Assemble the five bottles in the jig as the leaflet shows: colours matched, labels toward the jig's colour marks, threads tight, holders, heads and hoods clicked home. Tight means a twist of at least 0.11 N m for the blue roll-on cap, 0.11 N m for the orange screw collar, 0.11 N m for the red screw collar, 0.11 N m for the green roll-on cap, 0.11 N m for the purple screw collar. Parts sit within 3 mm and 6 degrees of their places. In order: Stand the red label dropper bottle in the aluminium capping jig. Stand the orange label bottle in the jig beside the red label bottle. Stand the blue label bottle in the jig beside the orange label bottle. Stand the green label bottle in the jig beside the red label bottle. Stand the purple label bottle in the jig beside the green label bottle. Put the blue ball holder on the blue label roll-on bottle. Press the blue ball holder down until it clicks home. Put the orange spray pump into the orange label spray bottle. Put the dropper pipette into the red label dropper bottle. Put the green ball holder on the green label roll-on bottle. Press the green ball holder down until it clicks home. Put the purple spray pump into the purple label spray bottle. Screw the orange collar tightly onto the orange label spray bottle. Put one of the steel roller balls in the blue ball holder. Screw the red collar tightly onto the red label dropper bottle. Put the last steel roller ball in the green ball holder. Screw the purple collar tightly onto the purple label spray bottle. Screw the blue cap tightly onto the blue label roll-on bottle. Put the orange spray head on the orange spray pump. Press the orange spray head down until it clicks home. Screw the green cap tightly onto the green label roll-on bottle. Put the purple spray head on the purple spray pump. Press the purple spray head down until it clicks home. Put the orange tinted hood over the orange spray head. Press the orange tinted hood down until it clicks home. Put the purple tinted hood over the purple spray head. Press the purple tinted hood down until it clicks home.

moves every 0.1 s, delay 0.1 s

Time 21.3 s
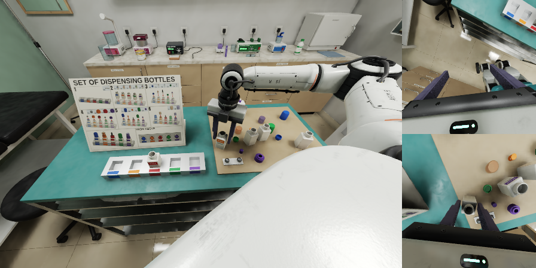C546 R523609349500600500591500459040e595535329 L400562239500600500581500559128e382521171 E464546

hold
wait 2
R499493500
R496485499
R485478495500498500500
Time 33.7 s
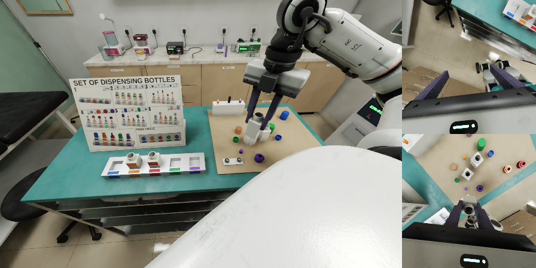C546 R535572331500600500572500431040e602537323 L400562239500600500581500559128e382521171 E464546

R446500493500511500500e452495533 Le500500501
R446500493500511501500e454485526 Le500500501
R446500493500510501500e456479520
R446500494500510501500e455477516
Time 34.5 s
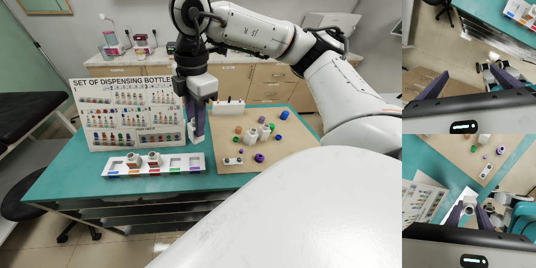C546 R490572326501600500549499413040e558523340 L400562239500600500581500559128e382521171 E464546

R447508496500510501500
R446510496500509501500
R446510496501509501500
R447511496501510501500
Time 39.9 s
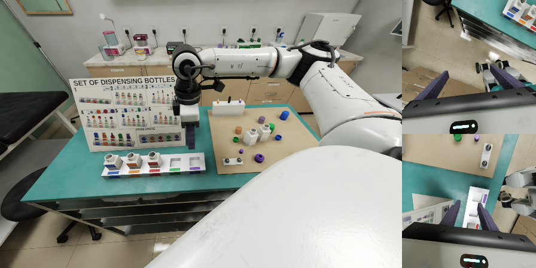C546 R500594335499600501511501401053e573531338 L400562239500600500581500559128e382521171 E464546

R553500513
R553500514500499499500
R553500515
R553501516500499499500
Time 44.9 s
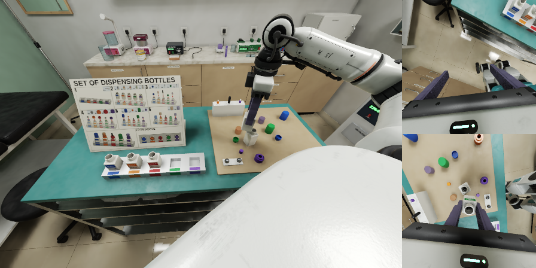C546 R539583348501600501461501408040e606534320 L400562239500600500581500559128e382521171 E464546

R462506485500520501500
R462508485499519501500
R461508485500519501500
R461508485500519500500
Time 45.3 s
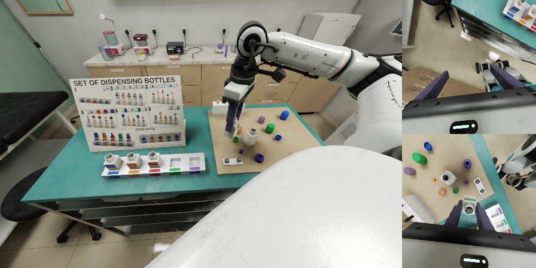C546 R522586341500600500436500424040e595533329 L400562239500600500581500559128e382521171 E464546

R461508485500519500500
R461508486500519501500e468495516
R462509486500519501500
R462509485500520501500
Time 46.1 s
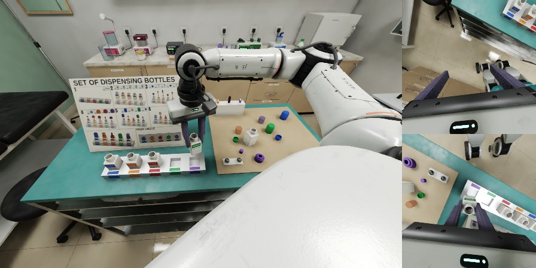C546 R490594329500600500405500469040e561532341 L400562239500600500581500559128e382521171 E464546

R465511487500517501500
R473508490500513501500
R482505493500509501500
R492502497
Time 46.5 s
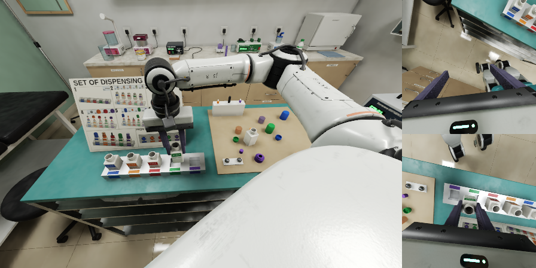C546 R476598324500600500400500491040e549533341 L400562239500600500581500559128e382521171 E464546

R498500499
hold
hold
hold
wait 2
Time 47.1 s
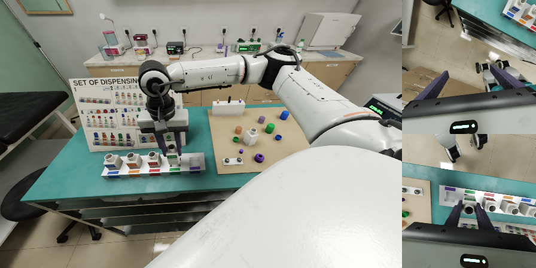C546 R475598323500600500400500493040e548533341 L400562239500600500581500559128e382521171 E464546

R500506501
R501512502e500503500
R501516501e500504500
R500517500e500504500
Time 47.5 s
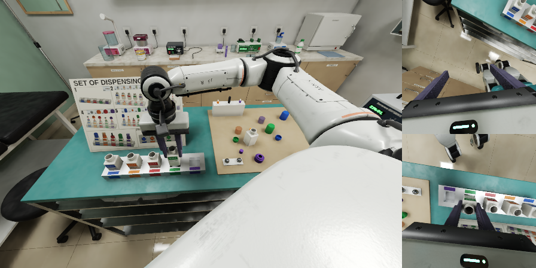C546 R475604323500600500400500493040e548535341 L400562239500600500581500559128e382521171 E464546

R500516500e499507500
R501512500
R501506500
R500502500500500499500
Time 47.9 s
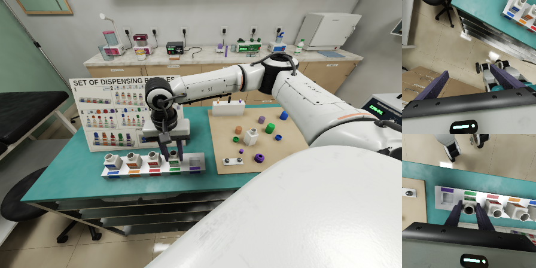C546 R475608323499600500400499493040e549537341 L400562239500600500581500559128e382521171 E464546

hold
hold
R501501500500500500513
hold
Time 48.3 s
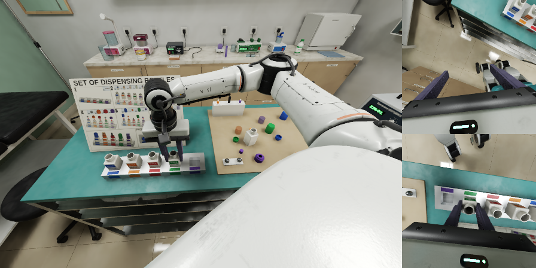C546 R475608323500600500400500493040e548537341 L400562239500600500581500559128e382521171 E464546

hold
hold
R500500500
hold
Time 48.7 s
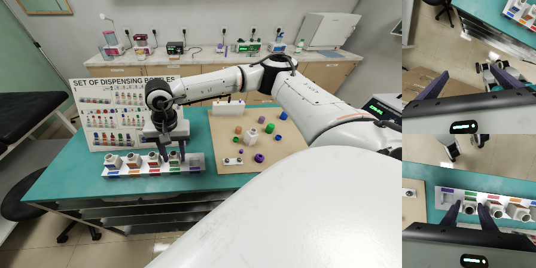C546 R475608323500600500400500493053e548537341 L400562239500600500581500559128e382521171 E464546

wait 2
R500492500
R500482501
R505470503
R512462507500499500500
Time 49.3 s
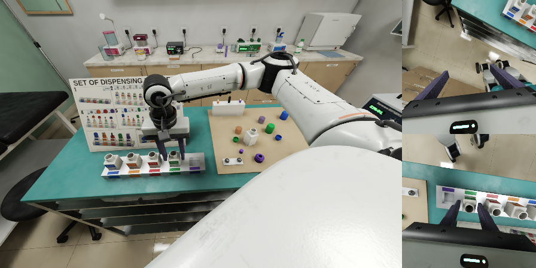C546 R476603324500600500400500493053e549533341 L400562239500600500581500559128e382521171 E464546

R526470515500497500500
R538484523500496500500
R544494525500495500500
R546499525500495499500
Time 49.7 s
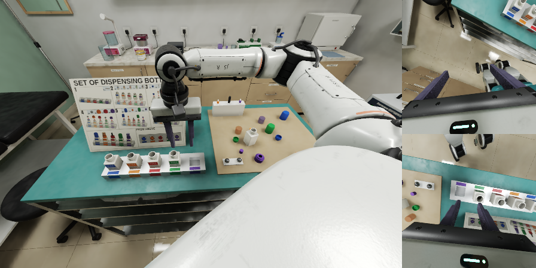C546 R488592332499600500401499489053e566531340 L400562239500600500581500559128e382521171 E464546

R546500524500495499500
R547500523500495499500
R548500523500495499500
R548500521500495499500
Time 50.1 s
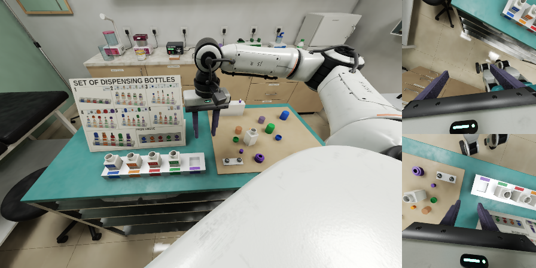C546 R509592342500600500402500481053e586533334 L400562239500600500581500559128e382521171 E464546

R548501519500495500500
R549501517500495500500
R550503515500495499500
R550504512501495499500
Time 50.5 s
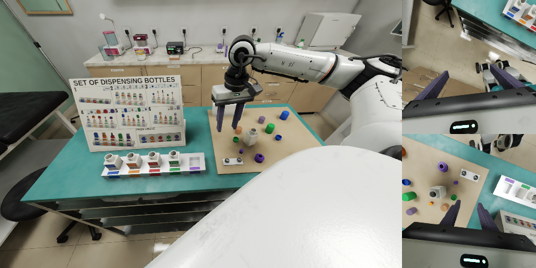C546 R533592351500600500404499472053e603535323 L400562239500600500581500559128e382521171 E464546

R549505509501496499500
R546505505500496499500
R535504502500497500500
R522502500500498500500
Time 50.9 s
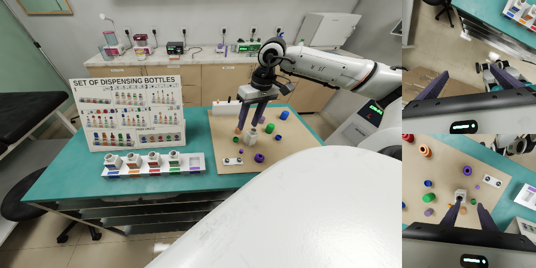C546 R553595354499600500406500467053e614536310 L399562239500600500581500559128e382521171 E464546

R510501500
hold
hold
hold
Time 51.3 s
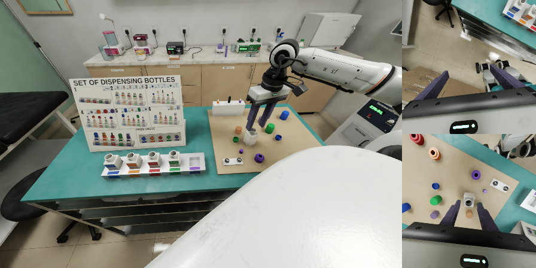C546 R555595354500600500406500466053e615536309 L400562239500600500581500559128e382521171 E464546

hold
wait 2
R501507501
R501515501
R501524501
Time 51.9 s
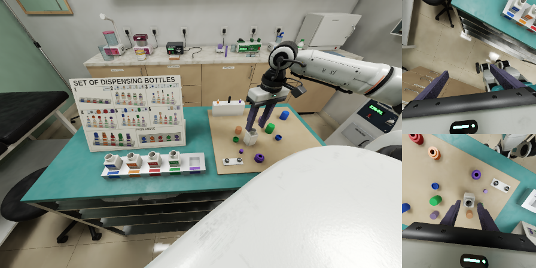C546 R556599354500600500406500466053e615536309 L400562239500600500581500559128e382521171 E464546

R500528500
R500524500500499500500
R500516499
R500508500
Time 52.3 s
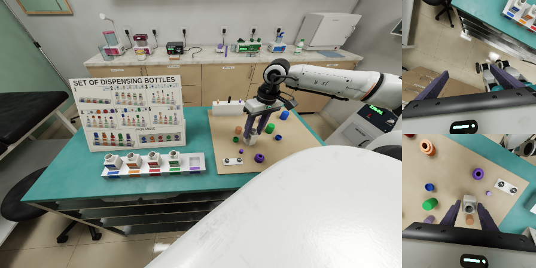C546 R556608354500600500406500465053e615536309 L400562239500600500581500559128e382521171 E464546

hold
hold
R500499500500500500483
hold
R500500500
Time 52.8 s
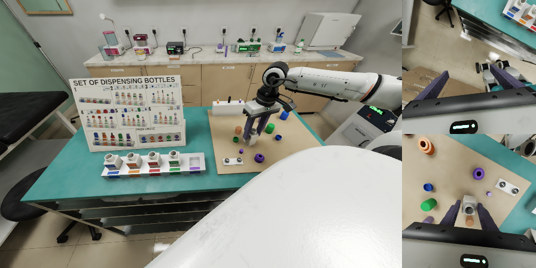C546 R556609354500600500406500465053e615536309 L400562239500600500581500559128e382521171 E464546

hold
hold
hold
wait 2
R499492499500499500500
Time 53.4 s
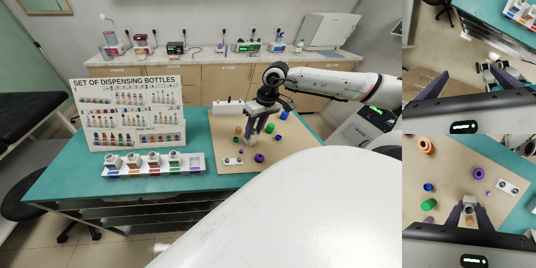C546 R556609354500600500406500465040e615536309 L400562239500600500581500559128e382521171 E464546

R497483498500497500500
R492478497500491500500
R488477495500484500500
R486483493500481500500
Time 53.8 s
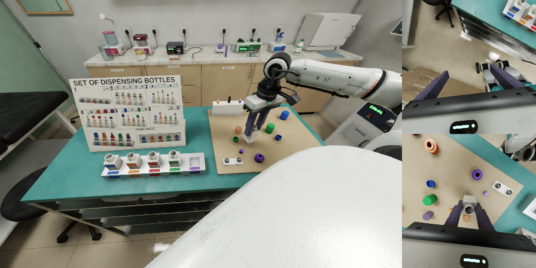C546 R553600353500600500412500452040e615536310 L400562239500600500581500559128e382521171 E464546

R485491493500481500500
R485496493499482500500
R486498493499482500500
R486499494500481500500
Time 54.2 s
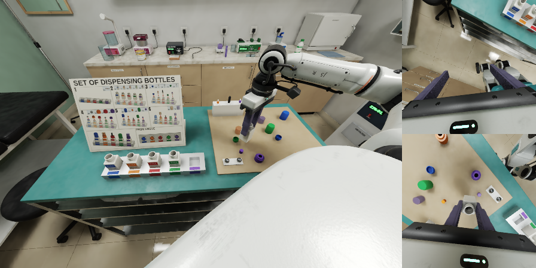C546 R546597349500600500429500429040e612536313 L400562239500600500581500559128e382521171 E464546

R486500494500481500500
R486500493500481500500
R485499493500481500500
R485499493500481500500
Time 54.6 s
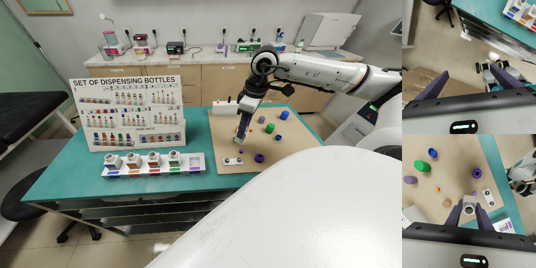C546 R539597346500600500456500410040e608536317 L400562239500600500581500559128e382521171 E464546

R486500493500481500500e492496508 Le500501500
R486500493500482500500
R486499493500482501500
R486500493499481501500
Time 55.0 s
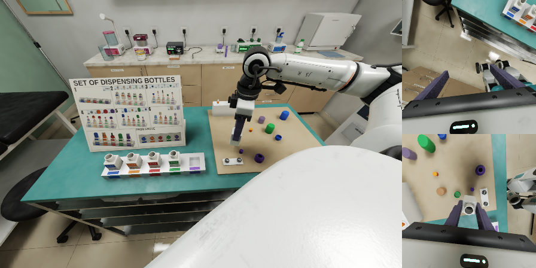C546 R533597343500600500484500401040e605535321 L400562239500600500581500559128e382521171 E464546

R485499493499481500500
R485499493500481500500
R486499493500481500500
R486499493500481500500
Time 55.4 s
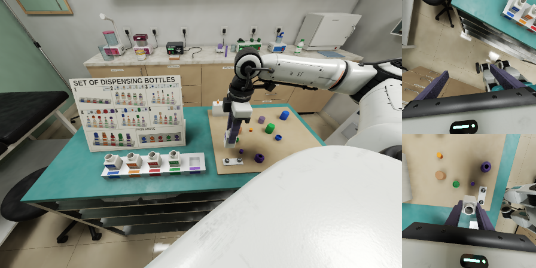C546 R526596340500600500513500401040e600535325 L400562239500600500581500559128e382521171 E464546

R486500493500482500500
R486500493500482500500
R486499493500481501500
R485499493500481501500
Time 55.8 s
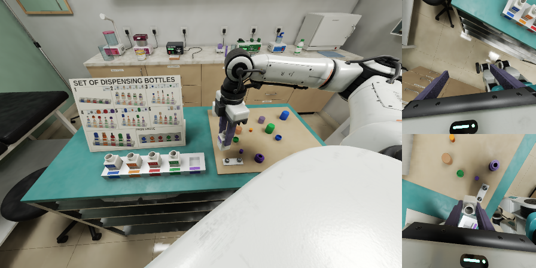C546 R521596337500600500538500407040e595535328 L400562239500600500581500559128e382521171 E464546

R485500493500481500500e487496508
R486500494500481500500
R486500494499481500500
R486500493499482500500
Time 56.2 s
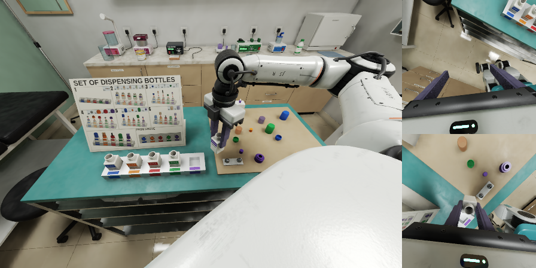C546 R514596334500600500566500425040e589534332 L400562239500600500581500559128e382521171 E464546

R486501493500482500500
R486501493500481500500
R486501493500481500500
R486502494500481500500
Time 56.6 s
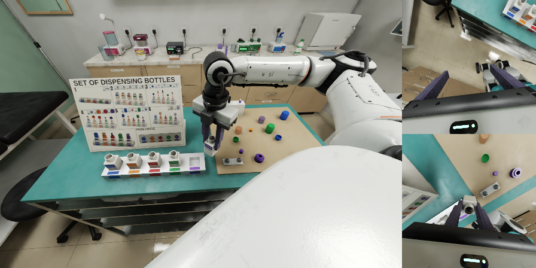C546 R508597331500600500583500444040e583534335 L400562239500600500581500559128e382521171 E464546

R485502494500481500500
R485501493500481501500
R486501493500482501500e486496504
R486501493500482500500e485497505
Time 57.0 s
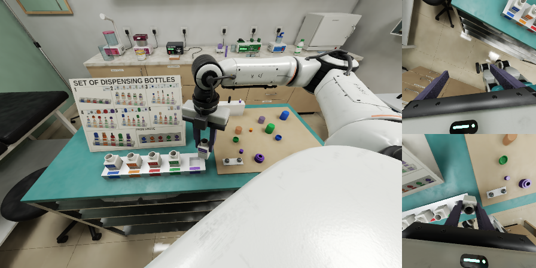C546 R502597328500600500595500470040e576533338 L399561239500600500581500559128e382521171 E464546

R486501493500481500500e485501505
R486502493500481500500e483499504
R487502493500483500500
R490500495500487500500
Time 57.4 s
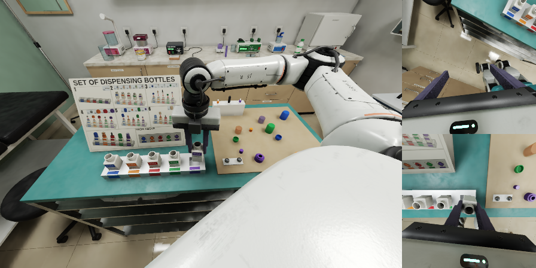C546 R496597325501600500600499498040e569532339 L399561239500600500581500559128e382521171 E464546

R494500498500492501500
R497501499500496501500
hold
hold
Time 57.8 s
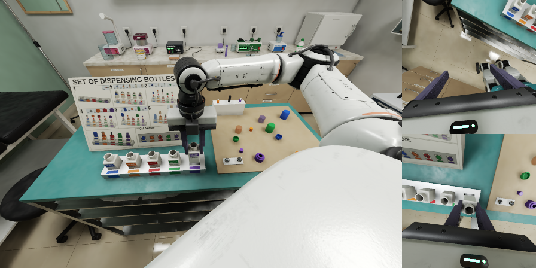C546 R494597324500600500600500506040e568532340 L400561239500600500581500559128e382521171 E464546

hold
R501500500500500499500
hold
hold
R500506501
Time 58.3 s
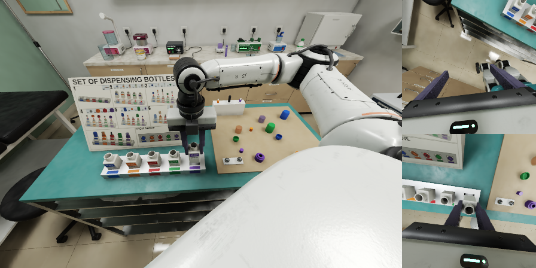C546 R494597324500600500600500506040e567532340 L400561239500600500581500559128e382521171 E464546

R500512501500500501500
R500515501
R500516500
R500515500
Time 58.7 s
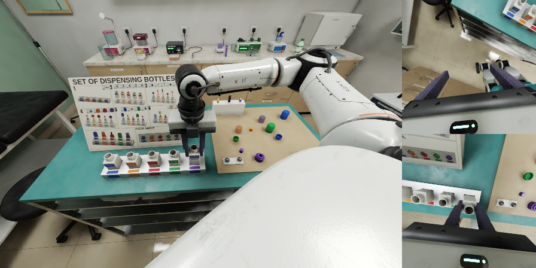C546 R494603325500600500600500506040e568535340 L400561239500600500581500559128e382521171 E464546

R501513500
R501507500
hold
hold
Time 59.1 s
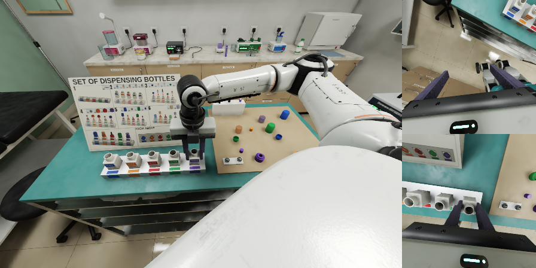C546 R494607325499600500600501506040e568537340 L400561239500600500581500559128e382521171 E464546

R501500500500500499513
hold
hold
hold
R500500500
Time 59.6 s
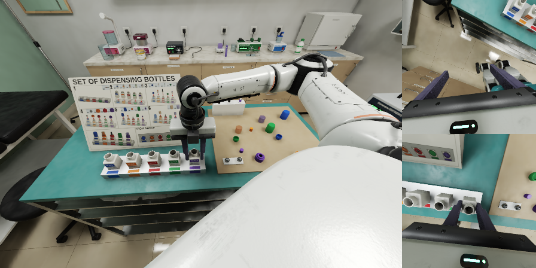C546 R494607325500600500600500506053e568537340 L400561239500600500581500559128e382521171 E464546

hold
hold
hold
R500491500
R501481501500500500488
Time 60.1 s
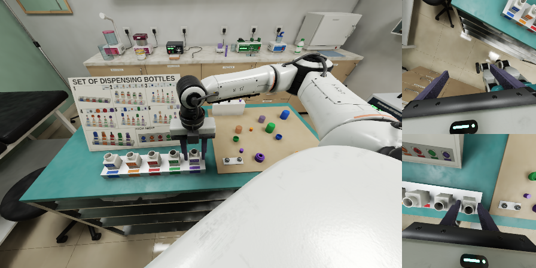C546 R494605324500600500600500506053e568536340 L400561239500600500581500559128e382521171 E464546

R507469504
R516462509
R530473516
R542489522
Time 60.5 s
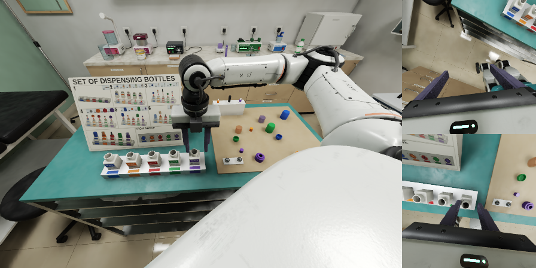C546 R502592329500600500600500506041e576532338 L400561239500600500581500559128e382521171 E464546

R548500525
R549505525
R549507524
R549507523
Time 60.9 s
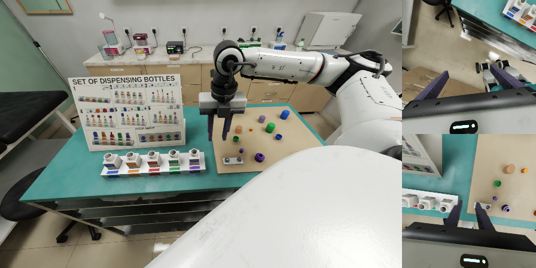C546 R520593338499600500600501506041e597534327 L400561239500600500581500559128e382521171 E464546

R549508522
R550508522
R550507521
R550507519
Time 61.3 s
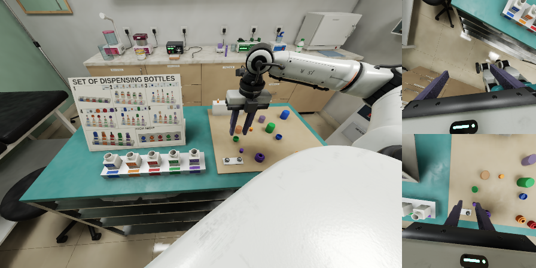C546 R542596348499600500600501506041e611536314 L400561239500600500581500559128e382521171 E464546

R551508517
R552509516e518504474 Le500499500
R552510514
R551511512
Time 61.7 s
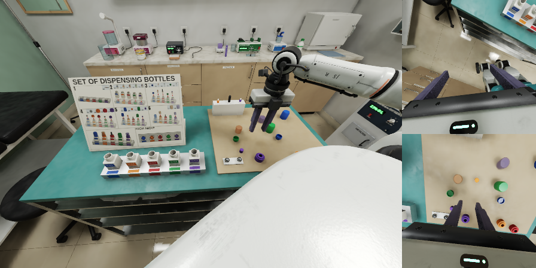C546 R565600356499600500600501506041e620537302 L400561239500600500581500559128e382521171 E464546

R551512508
R548511505
R537508503
R524505501
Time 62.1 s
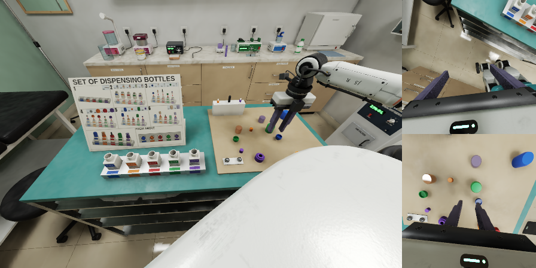C546 R588605359499600500600501506041e624537293 L399561239500600500581500559128e382521171 E464546

R511502500
R503500500
hold
hold
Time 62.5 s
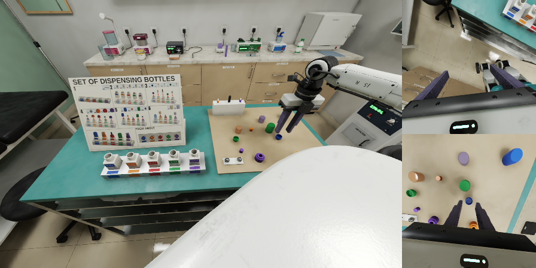C546 R591606359500600500600500506041e625537292 L400561239500600500581500559128e382521171 E464546

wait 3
R500505500
R500511500e498504502
R500517500
R500520501
